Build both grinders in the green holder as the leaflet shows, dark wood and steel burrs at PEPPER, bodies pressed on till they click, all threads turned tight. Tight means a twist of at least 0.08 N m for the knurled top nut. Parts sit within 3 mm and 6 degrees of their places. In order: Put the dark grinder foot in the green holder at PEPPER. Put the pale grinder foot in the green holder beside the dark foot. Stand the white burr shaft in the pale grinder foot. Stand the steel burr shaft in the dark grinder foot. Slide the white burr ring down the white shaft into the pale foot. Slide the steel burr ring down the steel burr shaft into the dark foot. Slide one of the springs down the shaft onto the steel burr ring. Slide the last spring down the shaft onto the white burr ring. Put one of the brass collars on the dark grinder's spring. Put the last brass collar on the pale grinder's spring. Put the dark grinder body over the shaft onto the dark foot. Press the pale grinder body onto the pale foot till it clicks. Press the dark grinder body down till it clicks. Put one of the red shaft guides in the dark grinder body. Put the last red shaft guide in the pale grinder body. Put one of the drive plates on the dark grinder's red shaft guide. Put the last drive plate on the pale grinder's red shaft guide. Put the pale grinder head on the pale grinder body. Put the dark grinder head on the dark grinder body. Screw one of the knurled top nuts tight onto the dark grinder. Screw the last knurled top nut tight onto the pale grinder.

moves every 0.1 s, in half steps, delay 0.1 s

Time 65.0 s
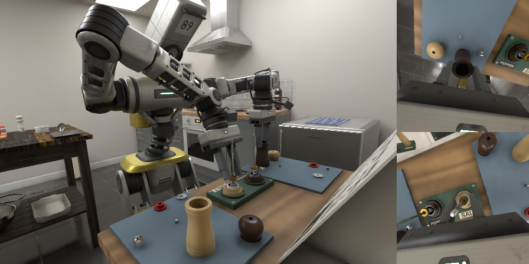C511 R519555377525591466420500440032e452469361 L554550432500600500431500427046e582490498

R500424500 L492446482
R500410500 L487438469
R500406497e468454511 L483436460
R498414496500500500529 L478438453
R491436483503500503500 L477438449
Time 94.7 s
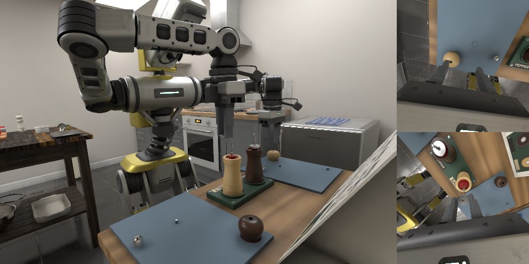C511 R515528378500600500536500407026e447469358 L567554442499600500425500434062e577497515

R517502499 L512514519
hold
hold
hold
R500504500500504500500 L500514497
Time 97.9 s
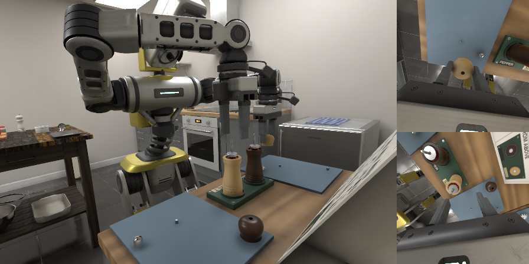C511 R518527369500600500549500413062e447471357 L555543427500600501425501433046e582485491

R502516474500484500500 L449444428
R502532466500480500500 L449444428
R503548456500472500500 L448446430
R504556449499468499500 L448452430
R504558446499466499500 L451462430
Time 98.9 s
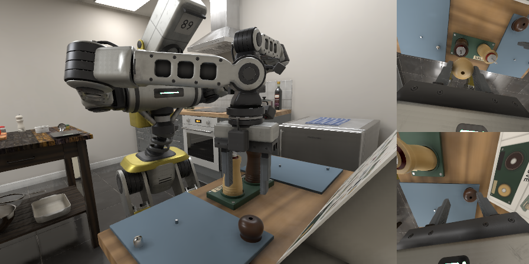C511 R520552344499600500587501451062e449490353 L530524393500600501425500433046e569471450

R500528473500484500500 L446504426
R502512489500490500500 L455504439
R500504497 L470504459
L486502479
hold
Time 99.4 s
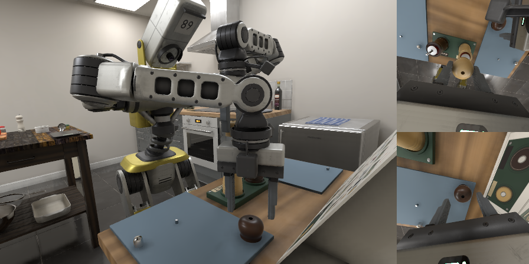C511 R520557339500600500592500461062e450492353 L519525378500600501425501433046e559471437

hold
hold
hold
R500514500 L500512503
R501528501 L500524503
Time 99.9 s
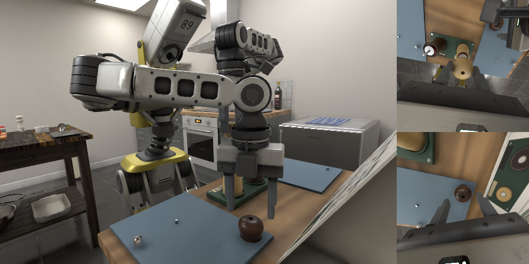C511 R520557339500600500592500461062e450493353 L518525378500600500425500433046e560471437

R501534501 L499530501
R500532500 L499530501
R500526500 L500528500
R500518500 L500528500
L500526500
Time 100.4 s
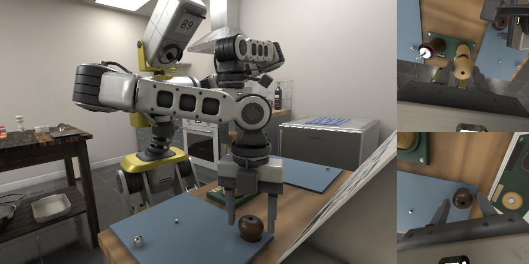C511 R520565339500600500592500461062e451497353 L518533378500600501425500433046e561475436

R500502500500500500479 L500524500
L500520500
L499516501
L500510500
L500504500500500500516
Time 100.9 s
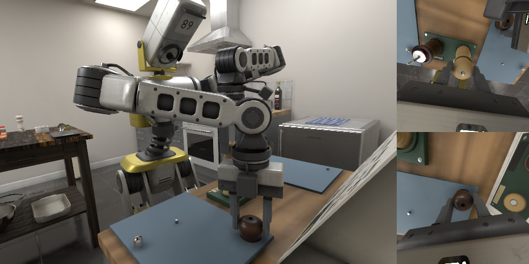C511 R520566339500600500592500461045e451497353 L518539378500600501425500433046e561477435

R500500500500500500495
hold
hold
hold
hold
R501484501 L500474500
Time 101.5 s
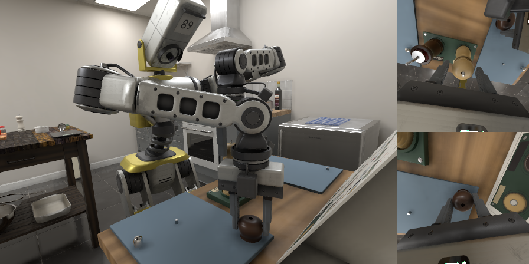C511 R520566339500600500592500461045e451497353 L518539378500600501425500433062e561477435

R502470504 L501450501500500500468
R502462510500496500500 L509444511500498500500
R503462514500494500500 L521454525500496500500
R507458522500490500500 L540472548500492500500
R508454532500488500500 L556488569500488500500
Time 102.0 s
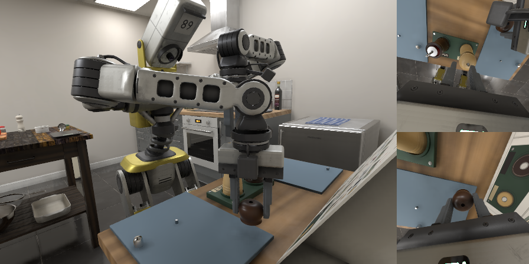C511 R521556342500600500594500465045e450492353 L523527384500600500428500431030e565472443

R513454539500486500500 L565496580500488500500
R513454542500484500500e510468510 L568500582500488500500e547502593
R513454542500482500500 L565506580501486501500e540506595
R512456543500482500500 L561516575501488501500
R512458543501482501500 L553544566501490499500
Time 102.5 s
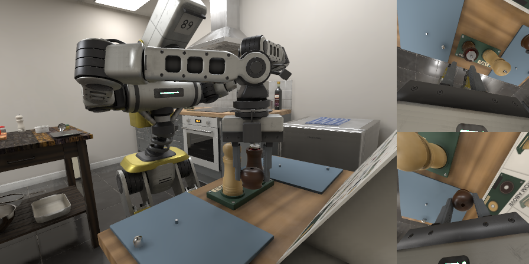C511 R524544353500600500598500480045e452484355 L541528405499600500436499423030e577474468

R513456542501482501500 L545568555501490499500
R512456543500484500500 L539584547501492499500
R513458542500484500500 L537588545500494500500
R510462539500484500500 L536590547500494500500
R511464535500486500500 L534586543500492500500
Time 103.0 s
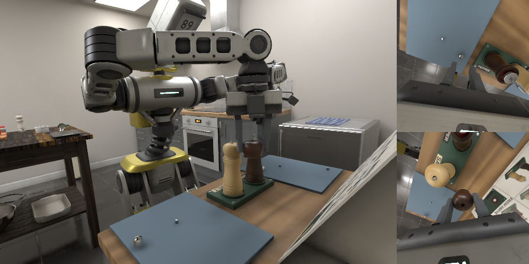C511 R528532365500600500600500496045e456478359 L552550419500600500442500418030e583487484

R510472531500488500500 L527566533501494499500
R508480527500490500500 L519544523501496499500
R505486521500492500500 L509522511e500504511
R505490521500490500500 L503506503e500498503
R510492531500486500500 Le500496500
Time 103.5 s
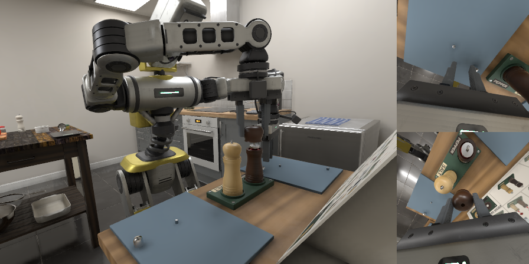C511 R530527372500600500600500506045e459475362 L556561424500600501445501416030e583491489

R513492542500484500500
R513492548500482500500
R513494550500480500500
R515496552500480500500
R516496550500480500500
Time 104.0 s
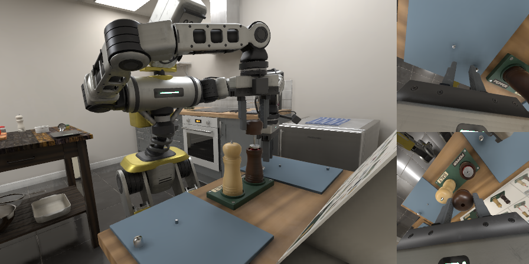C511 R534525385500600500597500524045e464474366 L556561424500600501445501416030e583491489

R513496545501482499500
R510498536501486499500
R507500528500488500500
R507502522500490500500
R505500513
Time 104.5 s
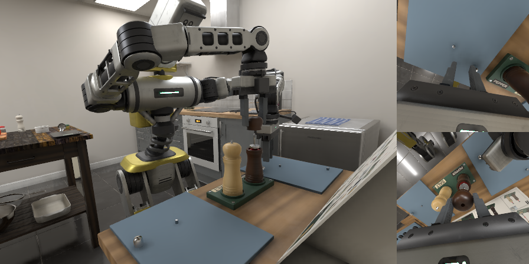C511 R536524394500600500593500536045e468474370 L557561424500600501445501416030e583491489

R502500504
hold
hold
R500514500
R499528501
R499532499
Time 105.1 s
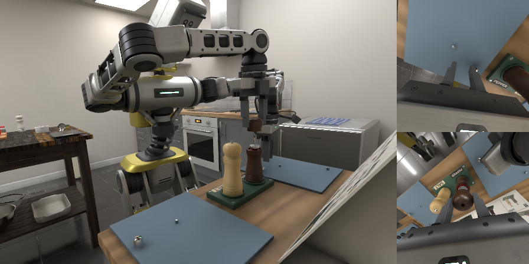C511 R536527395500600500593500537045e469476370 L556561424500600501445501416030e583491489

R499530499
R500530500
R500528500
R500526500
R500524500
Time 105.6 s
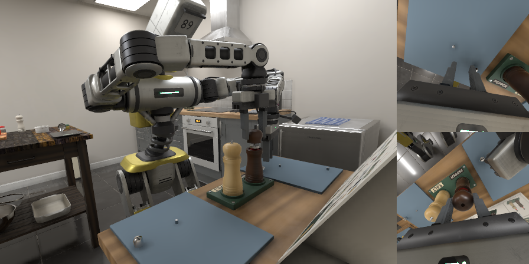C511 R536535395500600500593500537045e469480369 L556561424500600501445501416030e583491489

R500520500
R500518500
hold
R500504500500500500517
hold
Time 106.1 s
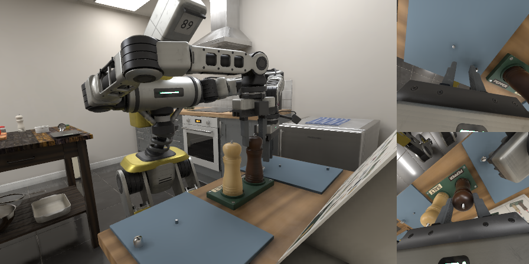C511 R536539395500600500593500537050e469481368 L556561424500600501445501416030e583491489

hold
hold
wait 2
R500474500 L497496497
R499450499500498500468 L496492496
R490446490 L493492493
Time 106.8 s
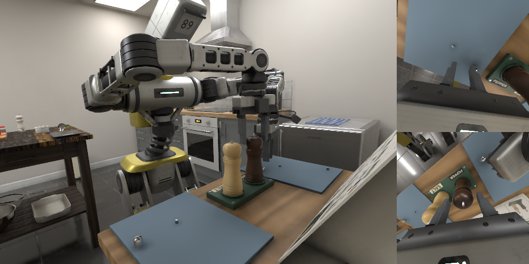C511 R536534395500600500593500537058e469479369 L556560424500600501445501416030e583491489

R477454478500498500500e477470490 L490496490
R453470459500494500500 L485500486
R434488445501490501500 L481504485
R425496434501488501500 L482506484
R422500431499488501500 L487506485
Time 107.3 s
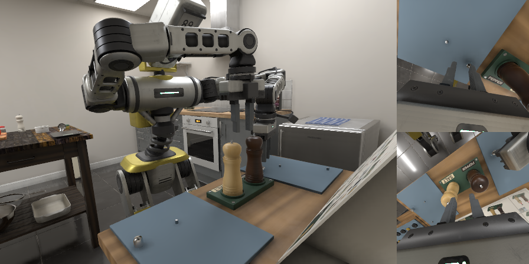C511 R525527385500600500591500542030e459475362 L552560421500600501445501416030e583490485

R419504431499488501500 L487504488
R418510432500490500500 L488502489
R422526434500490500500 L494502495
R428542436500490503500e420522475
R431552442500490503500
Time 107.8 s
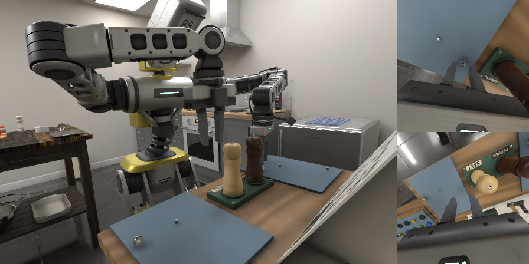C511 R501533365500600500585500553030e430480349 L550561418500600501445501416030e583490480

R431556442500490500500 L500500500
R431560442500490500500
R434558442500490500500
R434558442499490501500
R433558440499490501500
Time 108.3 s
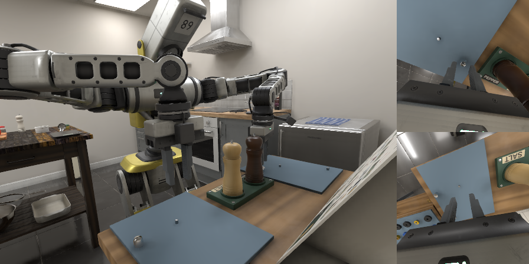C511 R482548349500600500579500561030e410490347 L550561418500600501445501416030e583490480

R433556443500490500500e438520508
R436554446500492500500
R450542457500494500500
R465530470500496500500
R484514485499498501500
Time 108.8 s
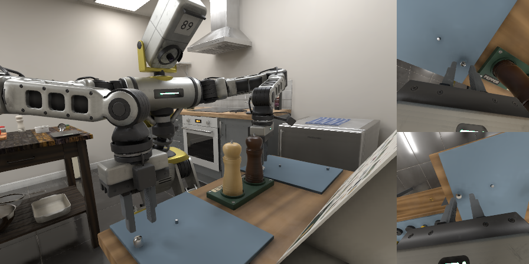C511 R467561336501600500575499566030e397495349 L550561418500600501445501416030e583491480

R496504496
hold
hold
L500516500
L500532500e501506493
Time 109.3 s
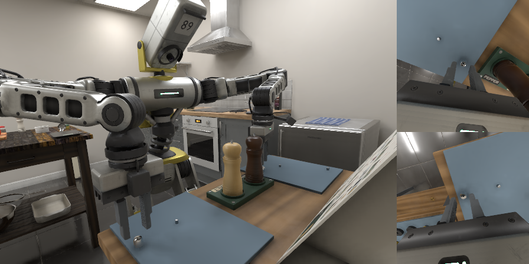C511 R467562335500600500575500566030e397495349 L550562418500600501445501416030e583491480

L500532500
L500522497
L500512500
L500504500
hold
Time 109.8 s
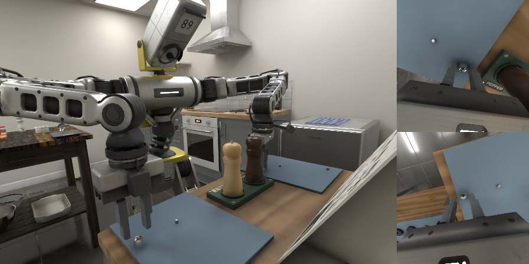C511 R467562335500600500575500566030e397495349 L550568418500600501445501416030e583492478

hold
L500500500500500500479
hold
hold
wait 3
L500476500
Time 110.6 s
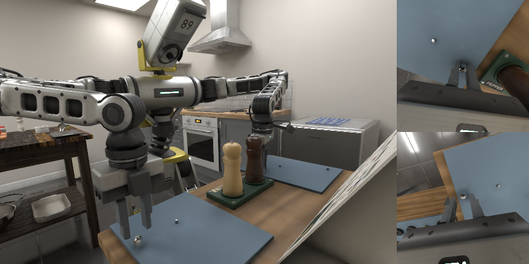C511 R467562335500600500575500566030e397495349 L550568418500600501445501416016e583492478

L498448496500496500500
L491424483500484500500
L485412472500474500500
L482408464500468500500e489452471
L480410463500466500500e485448467
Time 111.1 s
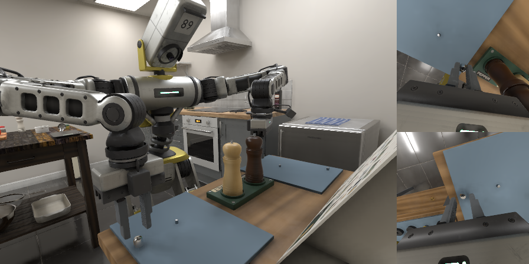C511 R467562335500600500575500566030e397495349 L547550414500600500458500409016e582484475

L480414463500466500500
L482424467501468501500
L486448474501476501500
L491472481500482500500
L492484485499486499500
